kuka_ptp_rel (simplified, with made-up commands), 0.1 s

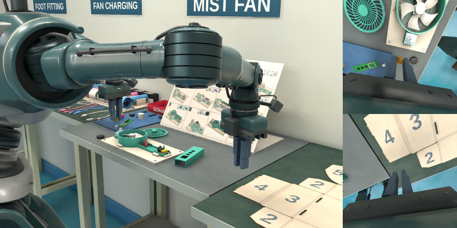R joints 106 64 -118 104 -86 76 -144, 439 -339 98, 0 0 -100, 3 -100 0, 10. L joints 103 64 -118 127 -96 74 -13, 353 257 75, 0 1 -100, -97 -26 0, 16. Torso joints 371. Base. Camera -109 -980 452, 47 84 -27, 87 -49 0

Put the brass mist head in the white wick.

L: PTP_REL {A1 -0.85, A2 -2.59, A3 0.57, A4 0.12, A5 -0.31, A6 -0.32, A7 2.80}
L: GRIP(10.2)
